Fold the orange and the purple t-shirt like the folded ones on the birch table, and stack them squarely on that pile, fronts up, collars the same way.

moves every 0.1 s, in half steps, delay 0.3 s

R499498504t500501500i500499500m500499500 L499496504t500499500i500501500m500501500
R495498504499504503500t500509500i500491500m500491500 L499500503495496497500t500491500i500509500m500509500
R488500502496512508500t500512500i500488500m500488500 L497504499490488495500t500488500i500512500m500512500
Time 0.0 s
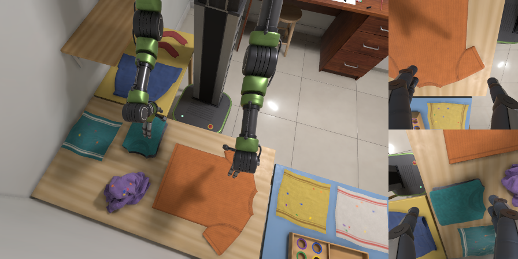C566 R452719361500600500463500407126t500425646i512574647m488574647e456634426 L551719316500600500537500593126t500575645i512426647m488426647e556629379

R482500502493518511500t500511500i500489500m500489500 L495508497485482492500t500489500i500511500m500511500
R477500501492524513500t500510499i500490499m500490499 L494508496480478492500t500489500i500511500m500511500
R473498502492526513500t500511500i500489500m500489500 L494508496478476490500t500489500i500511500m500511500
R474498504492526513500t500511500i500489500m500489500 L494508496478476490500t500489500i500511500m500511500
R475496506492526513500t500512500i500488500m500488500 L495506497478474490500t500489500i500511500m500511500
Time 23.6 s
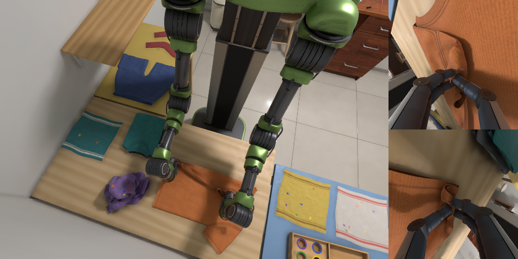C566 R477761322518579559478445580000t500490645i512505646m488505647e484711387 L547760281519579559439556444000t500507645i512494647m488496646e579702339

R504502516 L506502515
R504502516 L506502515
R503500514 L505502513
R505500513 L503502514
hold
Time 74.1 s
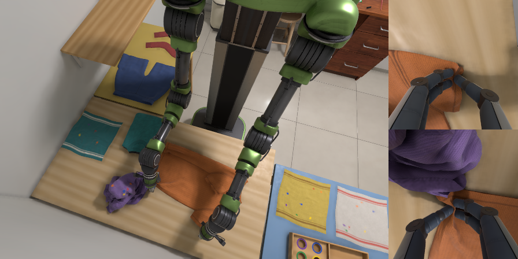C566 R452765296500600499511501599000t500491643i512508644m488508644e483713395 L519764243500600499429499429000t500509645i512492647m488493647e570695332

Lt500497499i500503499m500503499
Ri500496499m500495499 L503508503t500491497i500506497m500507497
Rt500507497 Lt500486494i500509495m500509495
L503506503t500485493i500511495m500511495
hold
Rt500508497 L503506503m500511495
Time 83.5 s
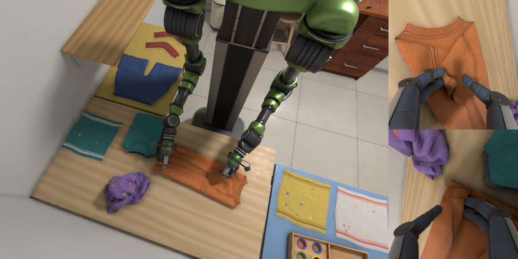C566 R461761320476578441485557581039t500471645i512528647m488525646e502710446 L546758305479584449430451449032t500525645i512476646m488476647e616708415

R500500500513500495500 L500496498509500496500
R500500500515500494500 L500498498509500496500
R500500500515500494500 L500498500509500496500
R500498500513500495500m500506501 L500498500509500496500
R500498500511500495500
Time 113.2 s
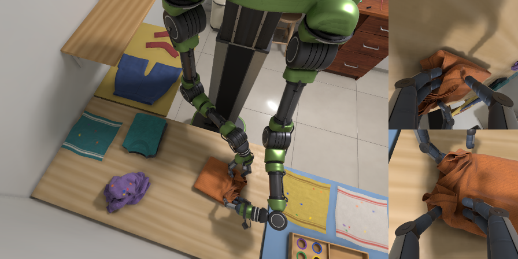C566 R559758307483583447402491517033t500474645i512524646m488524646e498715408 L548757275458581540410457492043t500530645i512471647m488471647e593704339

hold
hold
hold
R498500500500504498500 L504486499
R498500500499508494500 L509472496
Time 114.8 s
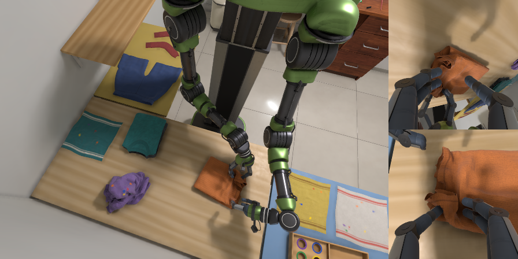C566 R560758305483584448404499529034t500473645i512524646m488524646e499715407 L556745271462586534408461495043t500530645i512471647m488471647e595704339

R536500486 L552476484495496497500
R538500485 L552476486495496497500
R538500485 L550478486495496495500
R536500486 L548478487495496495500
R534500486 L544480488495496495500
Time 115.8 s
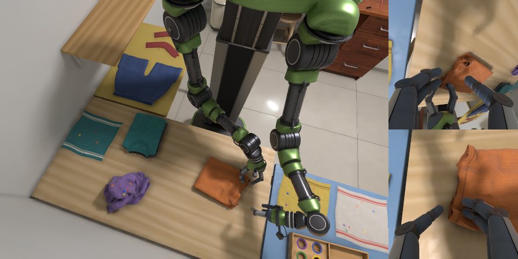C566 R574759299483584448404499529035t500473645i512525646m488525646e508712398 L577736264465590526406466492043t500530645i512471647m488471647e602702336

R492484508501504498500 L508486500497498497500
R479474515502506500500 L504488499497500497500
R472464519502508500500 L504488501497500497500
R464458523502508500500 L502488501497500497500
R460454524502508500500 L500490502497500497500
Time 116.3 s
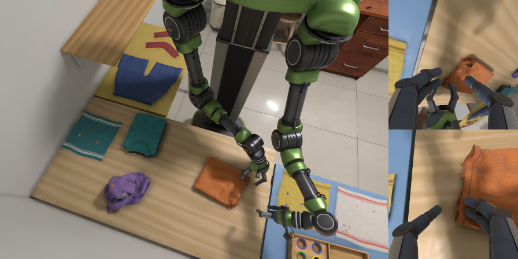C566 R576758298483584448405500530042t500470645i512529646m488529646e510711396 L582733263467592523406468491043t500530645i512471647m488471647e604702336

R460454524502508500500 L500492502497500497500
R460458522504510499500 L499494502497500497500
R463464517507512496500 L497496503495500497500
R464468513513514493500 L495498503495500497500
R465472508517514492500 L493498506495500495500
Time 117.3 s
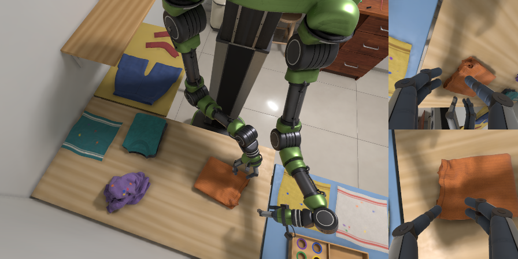C566 R562743305481590460410501544042t500470645i512529646m488529646e504713401 L582731263472594518404473492043t500530645i512471647m488471647e603703338

R463478498517514492500 L478498513495500495500
R464478496517514492500 L478498513495500495500
R464482494516514490500 L476498514495502497500
R468484493514512491500 L478498513495502497500
R476488495511510493500 L484498510
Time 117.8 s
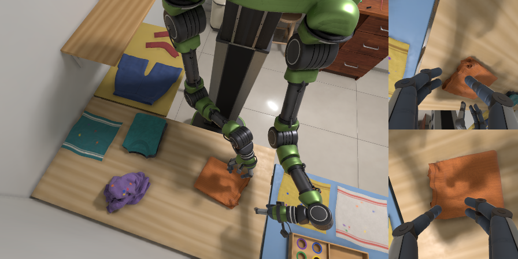C566 R554739305484595473415501553042t500470645i512529646m488529646e503713398 L578731264475596514403475494043t500530645i512471647m488471647e601705340

hold
L497498503
hold
hold
R496500501500502500500t500491500i500509500m500509500 L499498506498498500500
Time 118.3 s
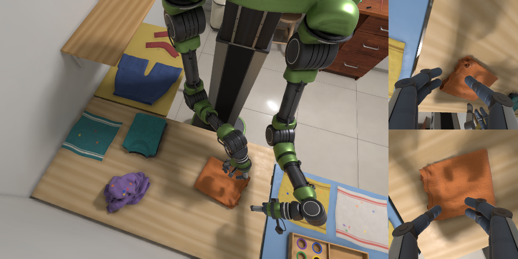C566 R549736304487598483420500560042t500470645i512529646m488529646e503712395 L575731266477597511403477496043t500530645i512471647m488471647e599706343

R491502498501504498500t500482500i500518500m500518500 L500498510
R488504494501506498500t500476500i500525500m500525500 L501498514498496500500
R486506493503508495500t500474500i500525500m500525500 L502498518498494499500
R486508491505508495500t500480501i500521500m500521500 L503498520498494499500
R484508491505510495500t500486500i500515500m500515500 L503498522498492499500
R483510490505512495500t500491500i500509500m500509500 L504498526498492500500
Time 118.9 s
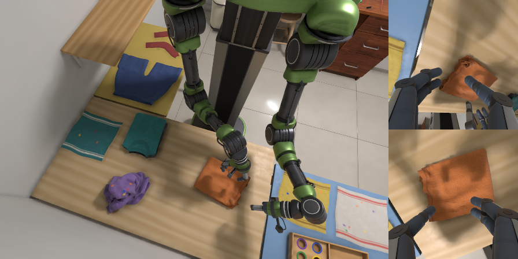C566 R548736303488598484421500562073t500454645i512545647m488545647e503712394 L575731267477597510403477495043t500530645i512471647m488471647e599707345

R481510488506514492500 L504498528498492500500
R481512488506514492500t500498500 L503498530498492500500
R481514488506514492500 L503498530496490501500
R483516490506516492500 L503498532496488501500
R484516491508516492500 L506498534496488501500
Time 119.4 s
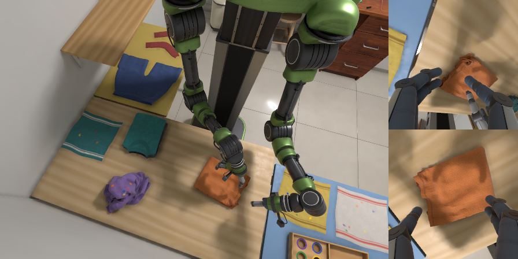C566 R545738301491599489427501568120t500430646i512568647m488568647e502712393 L576731271476597507403477490043t500530645i512471647m488471647e599709350

R486518493508518492500 L506498534496490499500
R488518493508516490500 L506498534496490499500
R493520496506516492500 L506498534496488499500
R493520497504514493500 L506500536498488500500
R496520501503510497500 L506498536498488500500
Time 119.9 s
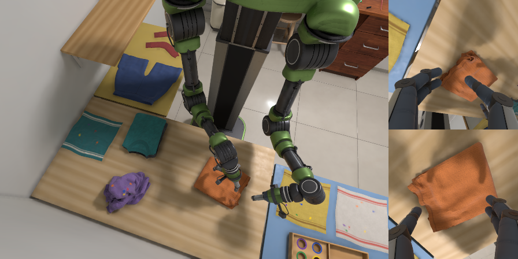C566 R541742299496600496435500576121t500430646i512569647m488568647e501711391 L577731278476597503404476483043t500530645i512471647m488471647e599712359

R499520502501506498500 L506498536496488501500
R500522502500506500500 L504498536496488501500
R500522502 L504498536496490501500
R499522502500506500500 L506498534496490499500
R499522502 L505500532498490499500
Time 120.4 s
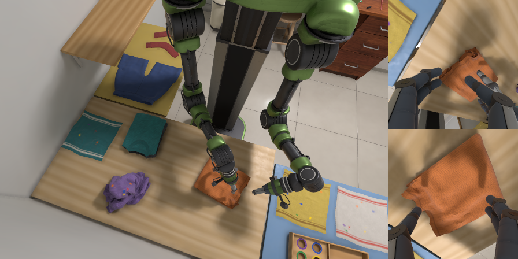C566 R540746298500600500442500582121t500430646i512569647m488568647e501711391 L578731284476597498406476475043t500530645i512471647m488471647e598714369

R499522502500504500500 L505500530498490499500
R499522502498504500500 L504498528498490500500
R499520502498504500500 L504498528496492501500
R499518502500504500500 L504498526496492501500
R499516502 L503500524
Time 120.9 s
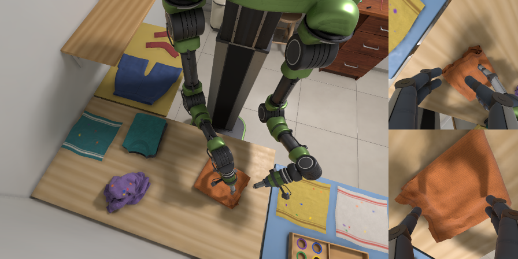C566 R540751298500600500445500584121t500430646i512569647m488568647e500712392 L580731291476597494408475468043t500530645i512471647m488471647e597716378

R500514502500504500500 L503500520498494500500
R499512502 L502500516498494500500
R500510502 L501498514
hold
hold
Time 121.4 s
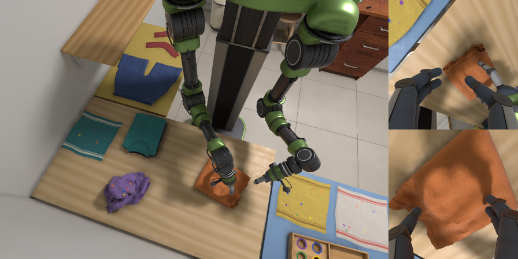C566 R540756298500600500447500585121t500430646i512568647m488568647e500712393 L581731296476597491410474464043t500530645i512471647m488471647e596716385

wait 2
R498500500
R498504500
R498508500
R499510502
R499510502
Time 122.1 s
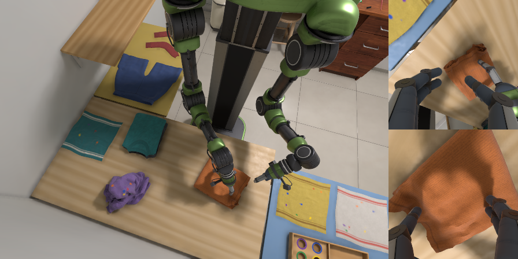C566 R540757298500600500448500586121t500430646i512568647m488568647e500712393 L581731297476596490411474462043t500530645i512471647m488471647e596716388

R500510502
R500510502
R500510502
R499510502
R499510502
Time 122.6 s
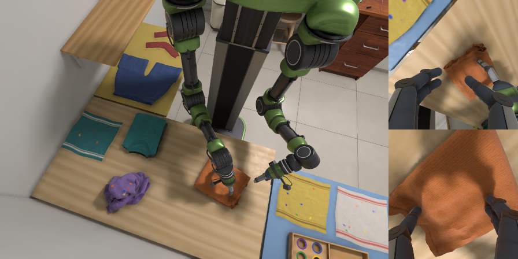C566 R540759298500600500448500586121t500430646i512568647m488568647e500712393 L581731297476596490411474462043t500530645i512471647m488471647e596716388

R499510502
R500512502
R500512502
R500512502
R499510502
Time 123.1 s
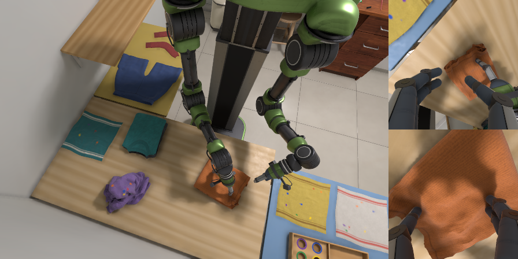C566 R540762298500600500448500586121t500430646i512569647m488569647e500712393 L581731297476596490411474462043t500530645i512471647m488471647e596716388

R499498502m500499500
R499496502
Ri500499500
hold
hold
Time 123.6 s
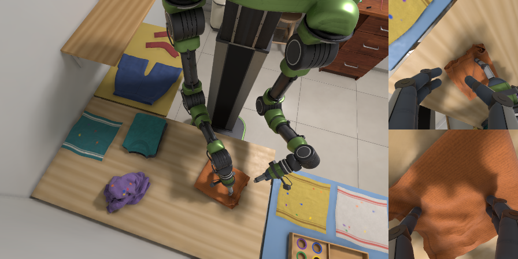C566 R540763298499600500448500586122t500430646i512569647m488570646e500712393 L581731297476596490411474462043t500530645i512471647m488471647e596716388

hold
R497500503500494498500
R493500504500488498500m500498500
R489500507500484500500
R487500507498482500500
R486500509498480500500
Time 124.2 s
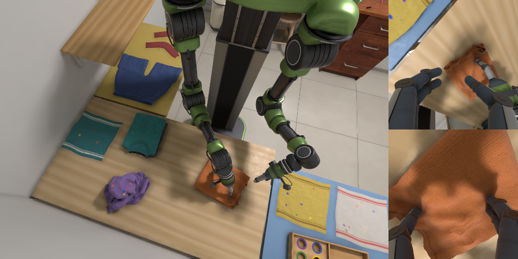C566 R540763298500600500447500585121t500430646i512569647m488569646e500712393 L581731297476596490411474462043t500530645i512471647m488471647e596716388

R486500509498478500500m500500501
R486500509500478500500
R486500509500478500500
R486500509500476500500
R484502510500476500500
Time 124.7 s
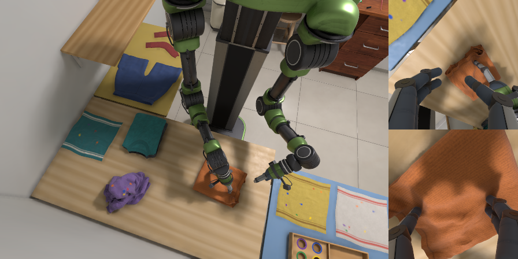C566 R538763299500600499436500576121t500430646i512568647m488568647e499713394 L581731297476596490411474462043t500530645i512471647m488471647e596716388

R484502510500476498500m500501500
R484500510500476498500
R484500510500474498500i500501500
R483500508500474500500
R481502508500474500500t500500499
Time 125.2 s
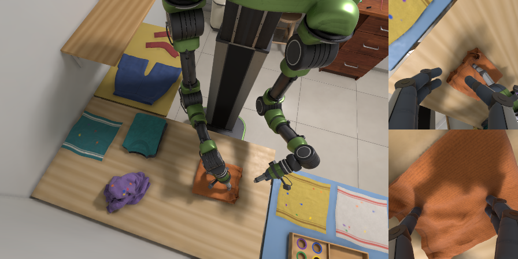C566 R535763301500600500423500564121t500430646i512568647m488568647e497713395 L581731297476596490411474462043t500530645i512471647m488471647e596716388

R483502508500474500500m500500499
hold
R493500504
Rt500501501
hold
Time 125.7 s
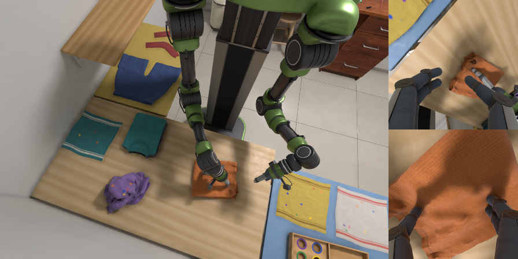C566 R531763302500600500413500549121t500430645i512569647m488568647e496713395 L581731297476596490411474462043t500530645i512471647m488471647e596716388

hold
hold
Rm500501501
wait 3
Ri500499500
hold
Rm500499500
R499500502498498500500
R495500503498490500500
R489502507500480500500
R485502508500474498500
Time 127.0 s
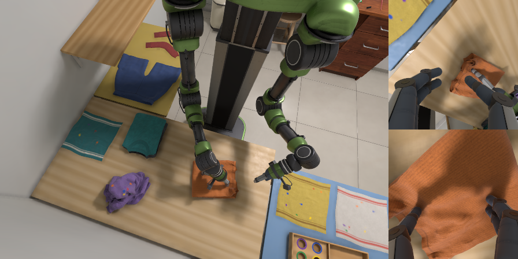C566 R531763303500600500412500547121t500430645i512568647m488569647e496713395 L581731297476596490411474462043t500530645i512471647m488471647e596716388

R481502508500472498500i500501500m500501499
R481500508500472500500
R481500508500472500500
R481500508500472500500t500500501
R479502509500472498500
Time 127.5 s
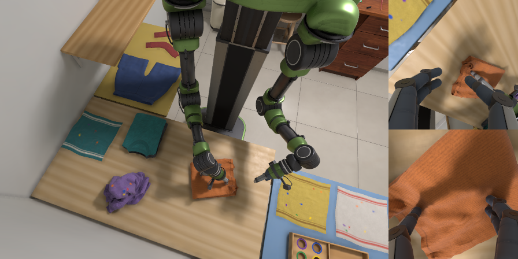C566 R529763303500600500406500535121t500430645i512568647m488568647e495713394 L581731297476596490411474462043t500530645i512471647m488471647e596716388

R480502511498472499500
R480502511496472499500t500501500
R480500511494472499500
R479500509493472497500m500500501
R479500509493472497500
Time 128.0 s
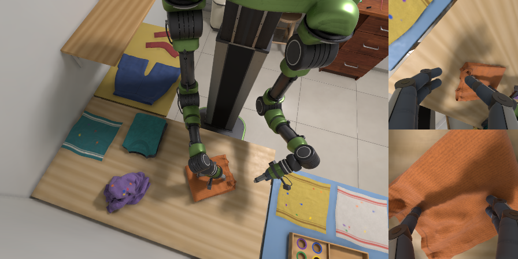C566 R525763305500600499401501516122t500430646i512569647m488569646e494713393 L581731297476596490411474462043t500530645i512471647m488471647e596716388

R479502509493472497500
R479502509493474497500
R481502508493474497500
R481502508493474497500
R481502508493474497500
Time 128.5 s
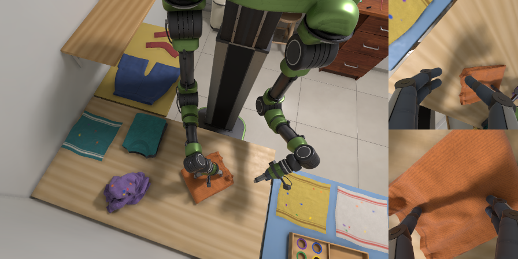C566 R521763307502600495400502495121t500430646i512569647m488569647e493713394 L581731297476596490411474462043t500530645i512471647m488471647e596716388

R479502509493474497500
R479502507493474497500
R479502507493476497500
R481502506493476497500m500501499
R481502508493476497500
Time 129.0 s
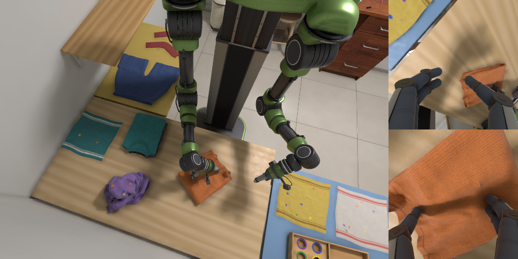C566 R517762308504599490403502476121t500431646i512569647m488568647e492713395 L581731297476596490411474462043t500530645i512471647m488471647e596716388

R481502508495476497500
R481502508495476497500
R483502506495478497500m500502500
R483502506495478497500
R483502506495480497500
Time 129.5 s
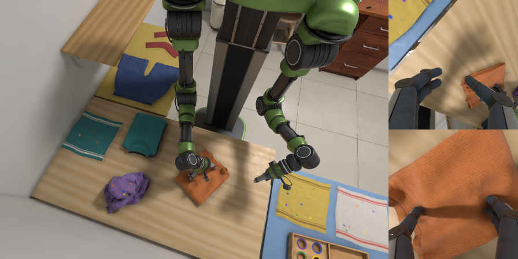C566 R514762309508599486409501459121t500431646i512569647m488568646e491713396 L581731297476596490411474462043t500530645i512471647m488471647e596716388

R483502506496480499500
R485502506496482499500
R485502506496482499500
R486500503496484499500
R491500504498488499500
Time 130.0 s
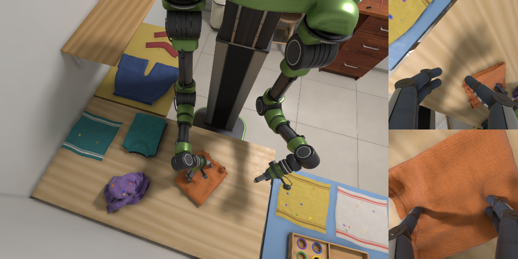C566 R510762310512598483416501445121t500431646i512569647m488569646e490713396 L581731297476596490411474462043t500530645i512471647m488471647e596716388

hold
hold
hold
hold
hold
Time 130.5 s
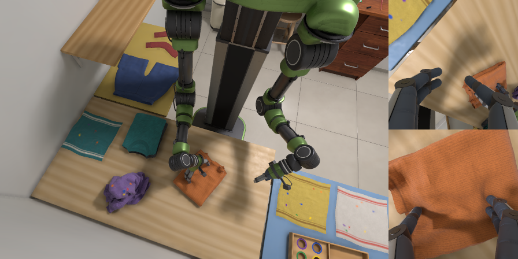C566 R508763311514597482422500437121t500431646i512569647m488569646e490713396 L581731297476597490411474462043t500530645i512471647m488471647e596716388

Rm500501500
Rm500500501
Rm500500501
Rm500499500
Rm500500499
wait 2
R500494500502504500500
R500486498502508501500
R501480496504514501500
R503476495504516501500
R503478495505516503500
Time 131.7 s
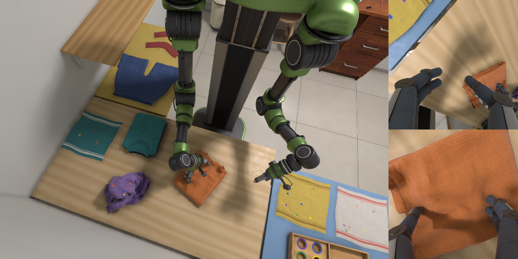C566 R508762311514597482422500438121t500431646i512569647m488569646e490713396 L581731297476597490411474462043t500530645i512471647m488471647e596716388

R503480495505518503500
R503484493507520503500
R504488491507524503500
R506492488509528504500
R506496488511532504500
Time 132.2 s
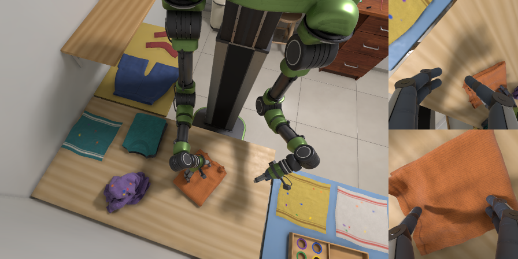C566 R509758309510598485415500447121t500431646i512569647m488569646e490713394 L581731297476597490411474462043t500530645i512471647m488471647e596716388

R507496486511534504500
R505496485511534504500
R505496485511534504500
R505498485511534504500
R506498488511534504500
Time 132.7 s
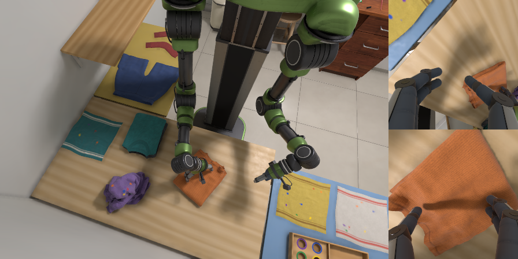C566 R510757307505599491406501467121t500431646i512569647m488569646e491712392 L581731297476597490411474462043t500530645i512471647m488471647e596716388

R504498491511532504500
R503500495509528502500
R500502498504522501500
R500508502502518500500
R499514502500516500500
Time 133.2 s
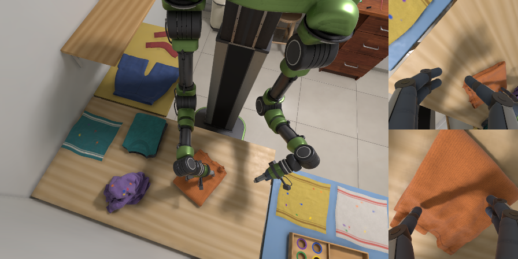C566 R510757304500600499400500491121t500431646i512569647m488569646e491711389 L581731297476597490411474462043t500530645i512471647m488471647e596716388

R499518502500514500500
R499518502500512500500
R500514502
hold
hold
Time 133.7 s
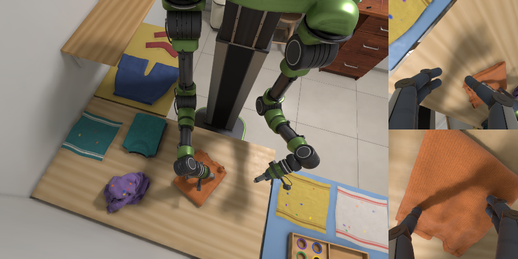C566 R510759303500600501400500505121t500431646i512569647m488569646e491712390 L581731297476597490411474462043t500530645i512471647m488471647e596716388

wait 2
R499500502
R499504502
R499506502
R500508500
R500508500
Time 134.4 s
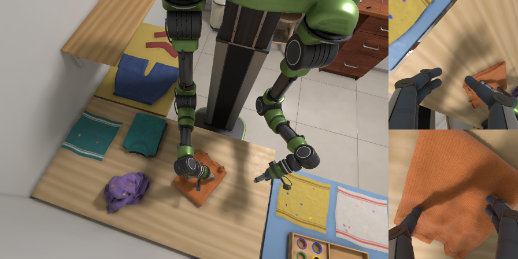C566 R511761303500600501400500507121t500431646i512569647m488569646e491712390 L581731297476597490411474462043t500530645i512471647m488471647e596716388

R500508500
R500508502
R500508502
R499508502t500499499i500499500
R499510502
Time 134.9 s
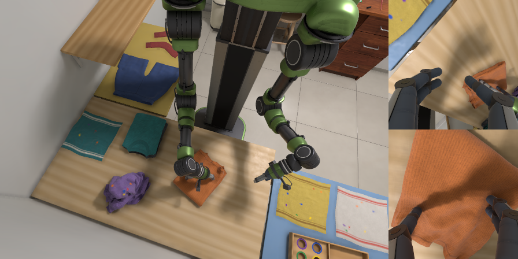C566 R510762303500600501400500507121t500431646i512569647m488569646e491712390 L581731297476597490411474462043t500530645i512471647m488471647e596716388

R500498502m500499501
R500496502
hold
hold
Rt500500501
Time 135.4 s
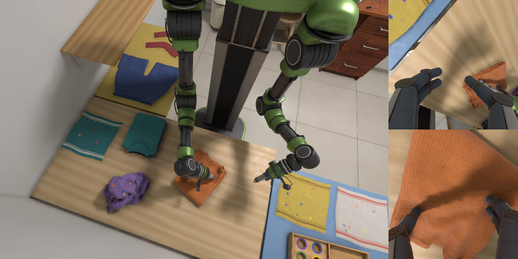C566 R511763303500600500400500507122t500430645i512569646m488569646e491712390 L581731297476596490411474462043t500530645i512471647m488471647e596716388

hold
Ri500499501
R499500504498496500500t500501500
R497502507498492500500
R498502509500488500500
R496502509500484500500i500499500m500499500
R496500509500482500500
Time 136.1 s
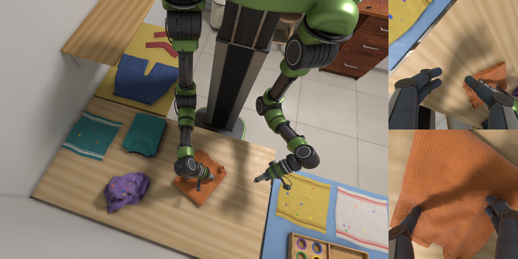C566 R510763303500600500400500506121t500430646i512569647m488569647e491712390 L581731297476597490411474462043t500530645i512471647m488471647e596716388

R494500510500478498500i500499500
R494500510500478498500
R494502512500476500500m500501500
R494502512500476500500
R496502511500478500500
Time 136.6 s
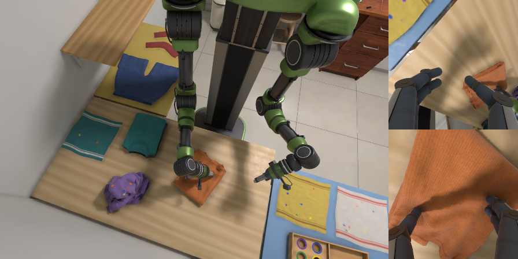C566 R510763305500600500400500494120t500430645i512568647m488567647e491712390 L581731297476596490411474462043t500530645i512471647m488471647e596716388

R496502511500478500500m500501500
R496502509500480500500
R496500509500484500500
R496500507500486500500m500501499
hold
